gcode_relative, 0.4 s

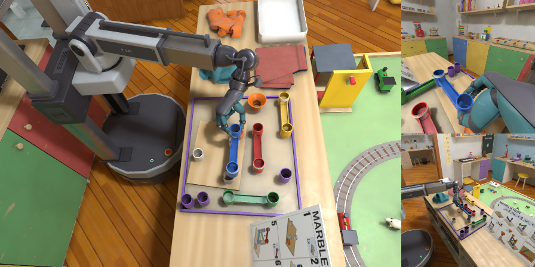R 600 -385 880, 23 -52 -82, -92 -40 0, 31, tips 14 22 122, 24 68 123, 6 68 123, -8 29 64, -17 31 56. Base. Camera 606 -832 1662, -13 48 -87, 99 3 -14

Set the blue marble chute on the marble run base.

G91 G1 X-5.7 Y-3.7 Z-8.0 A-0.2 B0.1 C-0.5 S16.4
M100 (thumb) 0.5 -4.9 1.1
M100 (index) -0.3 1.7 -0.2
M100 (middle) 0.2 3.1 0.8
